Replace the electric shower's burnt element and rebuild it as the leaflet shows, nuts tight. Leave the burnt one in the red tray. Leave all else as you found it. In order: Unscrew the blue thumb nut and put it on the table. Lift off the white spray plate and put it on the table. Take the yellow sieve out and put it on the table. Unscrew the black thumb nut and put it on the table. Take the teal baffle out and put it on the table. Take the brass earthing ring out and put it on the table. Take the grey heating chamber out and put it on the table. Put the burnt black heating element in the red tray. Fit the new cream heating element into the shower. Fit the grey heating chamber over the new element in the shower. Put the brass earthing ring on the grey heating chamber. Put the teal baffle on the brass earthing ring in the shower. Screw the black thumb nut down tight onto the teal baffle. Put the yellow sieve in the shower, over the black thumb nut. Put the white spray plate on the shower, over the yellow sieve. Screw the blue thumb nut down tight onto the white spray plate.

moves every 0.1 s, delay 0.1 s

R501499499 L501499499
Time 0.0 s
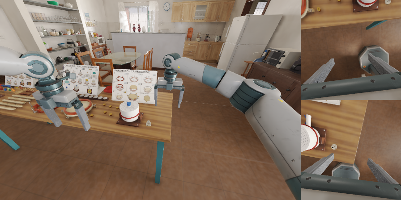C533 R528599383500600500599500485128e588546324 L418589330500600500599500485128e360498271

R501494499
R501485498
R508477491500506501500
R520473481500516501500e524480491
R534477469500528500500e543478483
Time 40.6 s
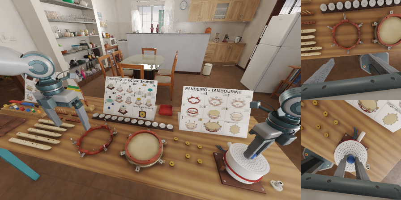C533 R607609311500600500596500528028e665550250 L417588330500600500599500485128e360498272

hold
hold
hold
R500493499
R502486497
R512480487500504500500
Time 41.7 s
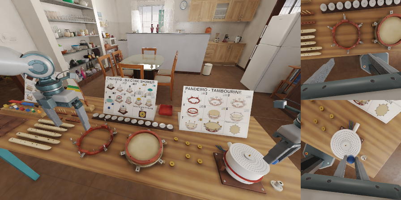C533 R619602298500600501599500511028e669552226 L417588330500600500599500485128e359498272

R538535459499522500500
R531547466499523500500
R523556475500523499500
R516561482500522499500
R509558489501519499500
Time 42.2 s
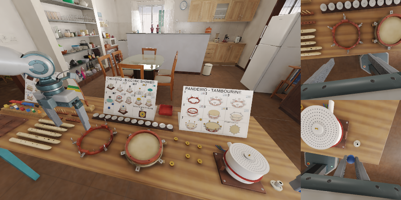C533 R634623282500600499597500474028e668555205 L417588330500600500599500485128e360498273

R504553494501515500500
R501543497501510500500
R500535498
R500525499
R500516499
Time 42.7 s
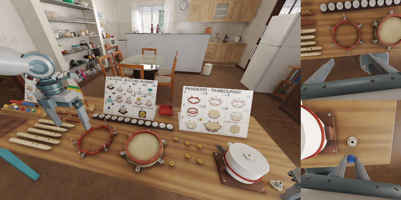C533 R636641281500600500592500460028e668556204 L417588330500600500599500485128e360498272

R499508499
hold
hold
R500500499500500500510
hold
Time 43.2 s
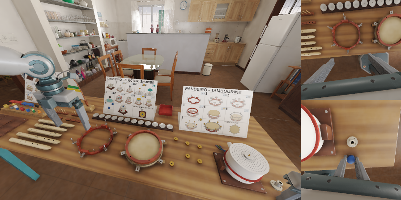C533 R636644281500600500592500460031e668556205 L417588330500600500599500485128e360498273

hold
hold
R499497499
R499490500
R499480500e499502496
R499464500500504500500e499502494 Le501502501
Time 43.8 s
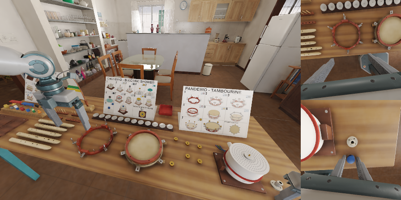C533 R636641281500600500592500460038e668556204 L417588330500600500599500485128e360498272

R498449501500510500500
R495438504500516500500
R491435508500520500500
R484437515500522500500
R477441522499524500500
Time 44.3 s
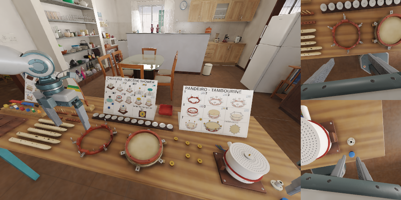C533 R634619283500600501582500443038e668555206 L417588330500600500599500485128e360498273

R469450531499524501500e503488557
R462461538499524501500e502485566
R456476544500524500500e498482573
R454488546500524500500
R457499543500524500500
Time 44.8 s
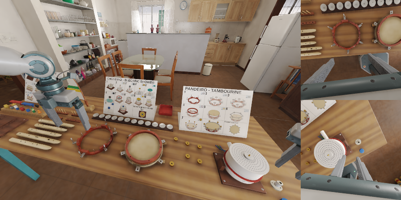C533 R619603298500600500557500418038e668550233 L417589330500600500599500485128e359498272

R463505537500523501500
R474510525500521501500
R484511515501517500500
R492508506501510500500
hold
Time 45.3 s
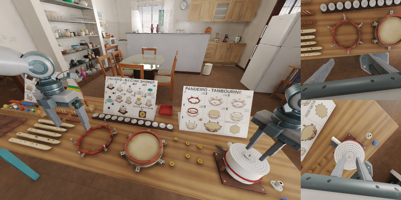C533 R607606311500600500529500404038e665549250 L417589330500600500599500485128e359498272

hold
hold
R500507500
R500515500
R500518499500501500500
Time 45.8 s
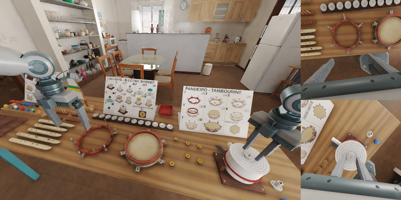C533 R607608311500600500528500404038e665550250 L417589330500600500599500485128e359498272

R500515499
R500509499
hold
hold
R500499499500500500461
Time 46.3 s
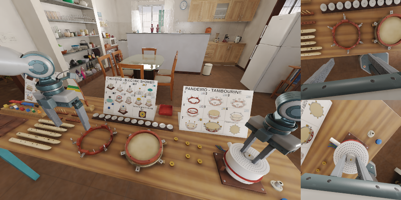C533 R607613311500600500527500404038e665551250 L417589330500600500599500485128e359498272

hold
R500499499
hold
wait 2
R500495499
R500490499
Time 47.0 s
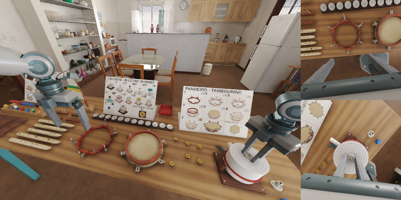C533 R607612311500600500527500404029e665551250 L417589330500600500599500485128e359498272

R500481499
R503474500
R518471504500504500500
R536473509500510500500e503493487
R552481512500516500500e505496480
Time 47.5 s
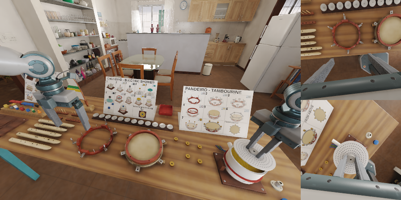C533 R614602313500600500520500402029e666549248 L417589330500600500599500485128e360498272

R560490514500520500500e505500480
R563500515500522500500e504503483
R563508515501523499500e503506487
R560519515501524499500e502507491
R555529513501524498500e502509492
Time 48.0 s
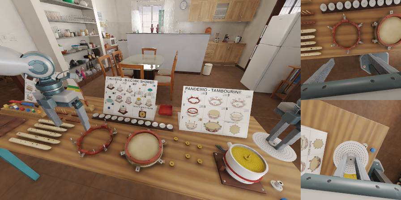C533 R638603319499600500491500400029e667550240 L417588330500600500599500485128e359498272

R547541511500524499500e501510497
R538550509500524499500
R527556507501524499500
R518557504501524499500
R510554502501521499500
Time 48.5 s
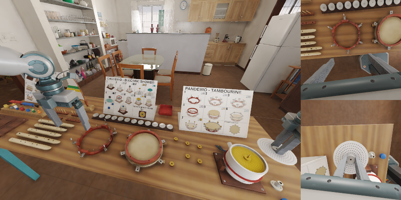C533 R653624323499600500456499410029e667555239 L417588330500600500599500485128e359498272

R504548500501517499500
R501539500501510499500
R500531500
R499522499500502500500
R499515499
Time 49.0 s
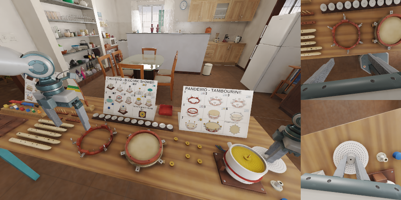C533 R655642324500600500443500418029e667559240 L417588330500600500599500485128e359498272

hold
hold
hold
hold
R499499500500500500511
hold
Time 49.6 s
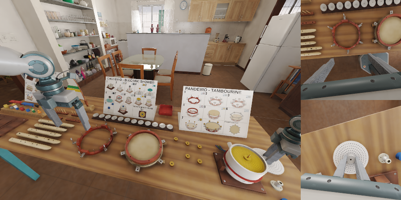C533 R655643324500600500443500418034e667560241 L417588330500600500599500485128e359498272

hold
R500499499
R500495499
R500488499
R499475499501502500500
R498459498500507500500
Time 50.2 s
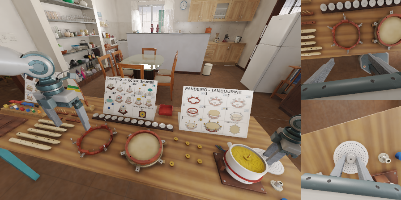C533 R655640324500600500442500418040e667559240 L417588330500600500599500485128e359498272

R495447497500513500500e501485497 Le501500502
R491439497500518500500e500483499
R484439495500521500500e500484500
R475441493500523500500e499485503
R466448490499524500492
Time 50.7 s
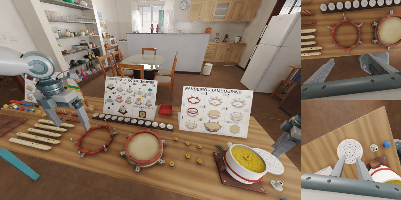C533 R651618323500600501426501433040e668553239 L417588330500600500599500485128e359498272

R456456487499524500500
R448467485499523500500
R442477484499523501500
R439487483500524501500
R437495483499524501500
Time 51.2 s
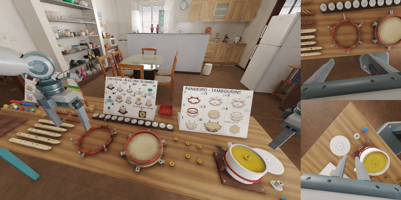C533 R631603318500600501407501463032e667549242 L417589330500600500599500485128e359498272

R441501483499524501500e495494520
R447506485499523501500e495493520
R460509488500522501500e496496515
R473512492500519501500
R486510495500514501500
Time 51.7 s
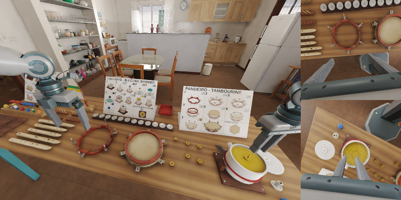C533 R609604311501600501400501497032e665547249 L417589330500600500599500485128e360498272

hold
R498502499
hold
hold
R499506499
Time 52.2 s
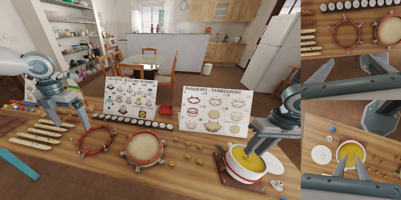C533 R607606311500600500400500507032e665548249 L417589330500600500599500485128e359498272

R500514499
R500521499
R500523499
R500519499
R500513499
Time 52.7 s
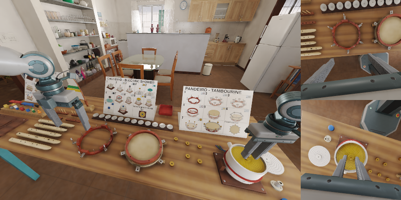C533 R607614311500600500400500506032e665551249 L417589330500600500599500485128e359498272

hold
hold
R499500499
R499500499500500500468
hold
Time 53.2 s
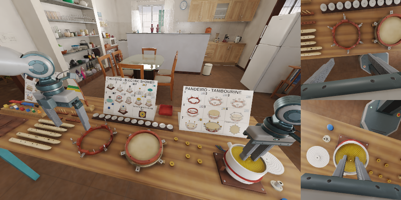C533 R607616311500600500400500506023e665551249 L417589330500600500599500485128e359498272

R500499499
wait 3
R500494499
R500486499
R500474499
R503464498500501500500
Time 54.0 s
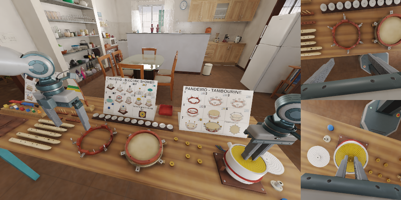C533 R607612311500600501400500506022e665550249 L417589330500600500599500485128e359498272

R517464492499505500500
R535469486499510500500
R550481480500516500500
R558490476500520500500
R561497475500523499500
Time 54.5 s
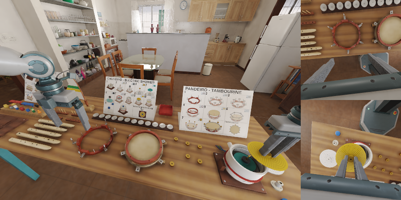C533 R621601306499600500403499523022e668549236 L417589330500600500599500485128e359498272

R561501475500524499500
R561506476500524499500
R559512476500524499500
R557520477500523499500
R553529478500523499500
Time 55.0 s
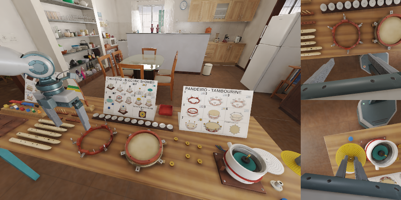C533 R647605296499600500417499555022e669554215 L417589330500600500599500485128e359498272

R546539481500524499500
R538547485500524499500
R528553489500524499500
R520554492500523499500e499506490
R511551494500520499500e499506496
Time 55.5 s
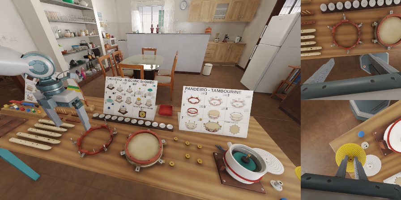C533 R664627290500600499444500583022e668555205 L417588330500600500599500485128e359498272

R505546496500517500500
R502538498
R500530499501505500500
R499522499
R499514499
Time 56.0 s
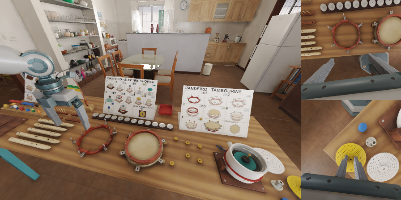C533 R665641289500600500454500589022e668556206 L417588330500600500599500485128e359498272

hold
hold
hold
R499500500500500500510
hold
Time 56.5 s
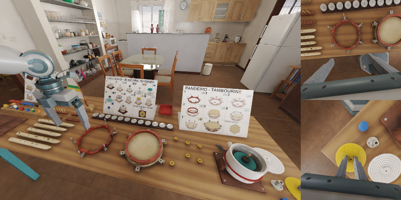C533 R665643289500600500454500589032e668557206 L417588330500600500599500485128e359498272

hold
hold
R500497499
R500491499
R499482499
R498467499500501500500
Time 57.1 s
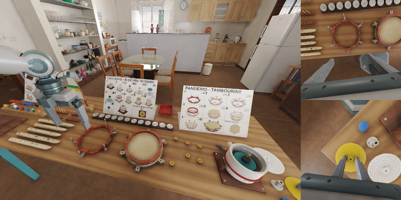C533 R665641289500600500454500589032e668556206 L417588330500600500599500485128e359498272

R496453500500503500500
R492443502500505500500
R486439504500506500505
R478441507500507500500
R469445511499507500500
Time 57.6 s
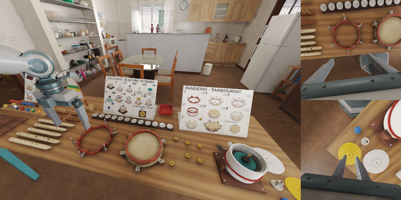C533 R662621290500600501460499591032e668555206 L417588330500600500599500485128e359498272

R460454514499507500500
R451462518499507500500
R445472519500507500500
R442480521500507500500
R440487521500507501500e499493548 Le500501501
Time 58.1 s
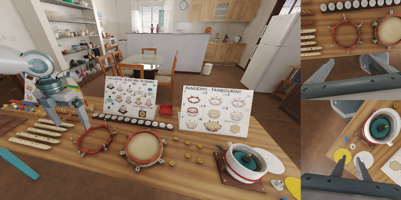C533 R640603298501600501471500596037e669553220 L417588330500600500599500485128e360497272

R439493522499507501500
R439497522500507501500
R441500521500507501500
R447504519500507501500
R455507516500507501500
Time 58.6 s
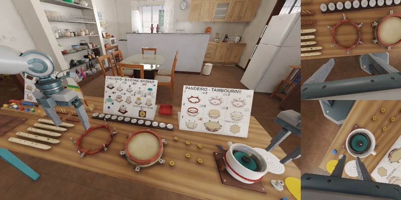C533 R615601308500600500481500598037e667551242 L417588330500600500599500485128e359498272

R469510510500506501500
R481510505500504501500
R491507502500503500500
hold
hold
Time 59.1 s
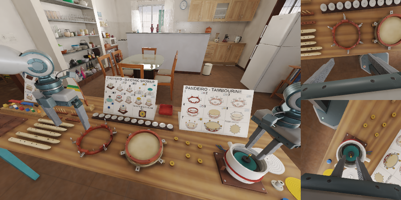C533 R607605311500600500487500599037e665551251 L417587330500600500599500485128e359498272

R500500499
hold
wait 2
R500505499
R500511499
R500520499e501505498
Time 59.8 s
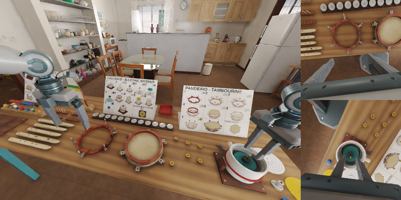C533 R607606311500600500488500599037e665552251 L417588330500600500599500485128e359498272

R500526499e501507498
R500527499e501507498
R500523499
R500516499
R499511499
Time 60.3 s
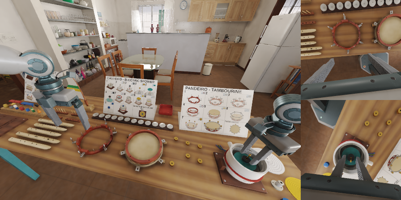C533 R607617311500600500488500599037e665555250 L417588330500600500599500485128e359498272

hold
hold
hold
R500499499501500500462
hold
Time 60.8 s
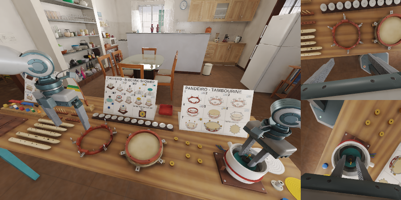C533 R607619311500600500488500599035e665556250 L417588330500600500599500485128e359498272

hold
R500499499500500500500
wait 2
R500499499500492500500
R500499499500482500500
R500499499500464500500
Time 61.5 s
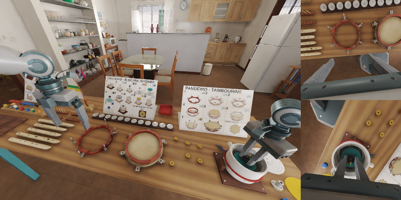C533 R607619311500600500475500597027e665556249 L417588330500600500599500485128e359498272

R500499499500448500500
R500499499500437500500
R500499499500433500500e500499501
R500499499500431500500
R500499499500431500500
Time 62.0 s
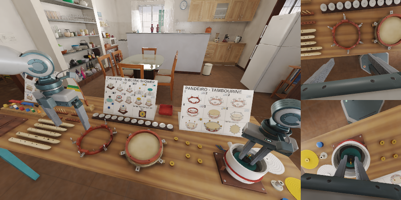C533 R607619311500600500411500546027e665557249 L417588330500600500599500485128e359498272

R500499499500431500500
R500499499500432500500e500499501 Le501500501
R500499499500432500500
R500499499501432500500
R500499499501431500500
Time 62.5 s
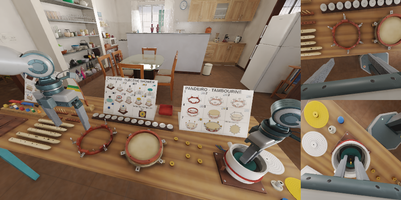C533 R607619311500600500414500449027e665556249 L417588330500600500599500485128e359498272

R500499499501431500500
R500499499500431500500e500499502
R500499499500432500500
R500499499500432500500
R500499499500432500500
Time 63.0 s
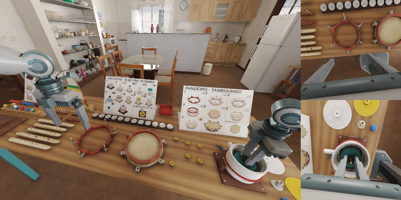C533 R607619311500600500499500400027e665557249 L417588330500600500599500485128e359498272

R500499499500431500500e501499501
R500499499501431500500
R500499499501431500500
R500499499501431500500
R500499499501431500500
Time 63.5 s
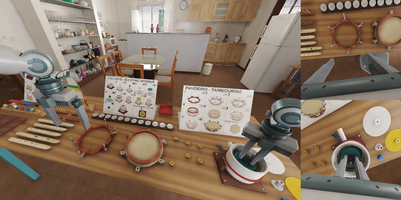C533 R607619311500600500585500447027e665557249 L417587330500600500599500485128e359498272

R500499500501432500500e500499501
R500499500501432500500
R500499500501435500500
R500499500501454500500
R500499499501476500500
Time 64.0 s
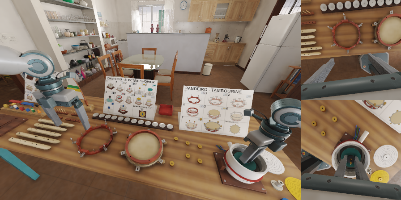C533 R607619311500600500592500538027e665557250 L417588330500600500599500485128e359498272

hold
hold
hold
hold
R500499499500500500510
hold
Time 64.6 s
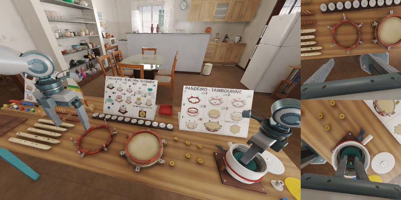C533 R607619311500600500590500544028e665557249 L417588330500600500599500485128e359498272

hold
hold
R500499500500511500500
R500499500500532500500
R499499499500551500500e500498501
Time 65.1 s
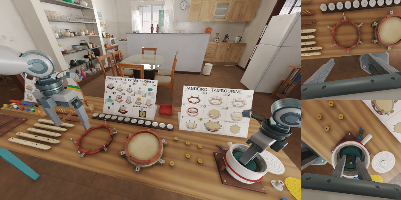C533 R607619311500600500597500524037e665557250 L417588330500600500599500485128e359498272

R499499499500562500500
R500499499500565500500
R500500499500565500500
R500500499500565500500e501499500
R500499499500566500500
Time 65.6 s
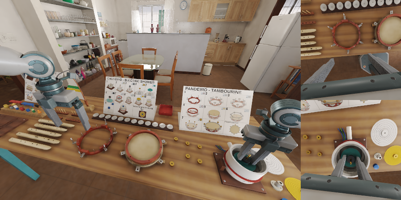C533 R607619311500600500582500442037e665557250 L417588330500600500599500485128e359498272

R500499499500566500500
R500499499500566500500
R500499499500566500500e500498502
R500499499500566500500
R499499499500566500500
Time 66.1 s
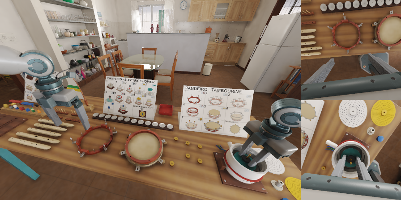C533 R607618311500600500487500401037e665556250 L417588330500600500599500485128e359498272

R499499499500565500500
R500499499500565500500
R500499499500565500500e501499500
R500499499500566500500
R500499499500566500500
